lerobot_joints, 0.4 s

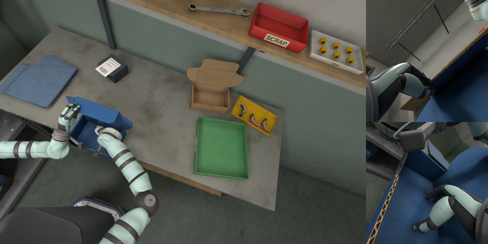R joints 65 34 -60 84 84 -61 13, 539 -12 864, 1 1 -100, 49 87 1, 61, tips 10 3 104, 18 76 106, 4 78 105. L joints 51 36 -66 98 -53 -87 137, 578 76 1047, 100 -9 1, 1 0 -100, 0, tips 12 -32 104, 18 -42 105, 3 -43 105. Torso joints 249. Base. Camera 336 -354 1757, 43 0 -90, 30 -94 15
{"right_j1.pos": 64.8, "right_j2.pos": 33.8, "right_j3.pos": -59.6, "right_j4.pos": 83.6, "right_j5.pos": 84.4, "right_j6.pos": -61.2, "right_j7.pos": 12.8, "right_grip.pos": 76, "right_thumb_x.pos": 9.8, "right_thumb_y.pos": 3.0, "right_thumb_z.pos": 103.9, "right_index_x.pos": 17.8, "right_index_y.pos": 76.3, "right_index_z.pos": 105.6, "right_middle_x.pos": 3.8, "right_middle_y.pos": 77.6, "right_middle_z.pos": 104.9, "left_j1.pos": 50.8, "left_j2.pos": 35.6, "left_j3.pos": -65.5, "left_j4.pos": 97.8, "left_j5.pos": -52.6, "left_j6.pos": -86.6, "left_j7.pos": 137.1, "left_grip.pos": 0, "left_thumb_x.pos": 12.2, "left_thumb_y.pos": -32.1, "left_thumb_z.pos": 104.3, "left_index_x.pos": 17.9, "left_index_y.pos": -41.6, "left_index_z.pos": 105.3, "left_middle_x.pos": 2.6, "left_middle_y.pos": -42.6, "left_middle_z.pos": 104.5, "t1.pos": 249.4, "forward.pos": 0.0, "left.pos": 0.0, "turn_left.pos": 0.0}

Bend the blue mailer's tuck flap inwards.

{"right_j1.pos": 64.1, "right_j2.pos": 33.4, "right_j3.pos": -59.9, "right_j4.pos": 82.6, "right_j5.pos": 84.1, "right_j6.pos": -60.7, "right_j7.pos": 12.0, "right_grip.pos": 75, "right_thumb_x.pos": 12.5, "right_thumb_y.pos": 3.8, "right_thumb_z.pos": 104.6, "right_index_x.pos": 17.6, "right_index_y.pos": 75.7, "right_index_z.pos": 105.8, "right_middle_x.pos": 3.6, "right_middle_y.pos": 76.1, "right_middle_z.pos": 105.4, "left_j1.pos": 51.0, "left_j2.pos": 39.4, "left_j3.pos": -59.0, "left_j4.pos": 113.8, "left_j5.pos": -28.5, "left_j6.pos": -83.4, "left_j7.pos": 116.7, "left_grip.pos": 0, "left_thumb_x.pos": 12.4, "left_thumb_y.pos": -31.5, "left_thumb_z.pos": 103.5, "left_index_x.pos": 17.7, "left_index_y.pos": -42.8, "left_index_z.pos": 105.2, "left_middle_x.pos": 2.6, "left_middle_y.pos": -43.4, "left_middle_z.pos": 104.1, "t1.pos": 248.5, "forward.pos": 0.0, "left.pos": 0.0, "turn_left.pos": 0.0}
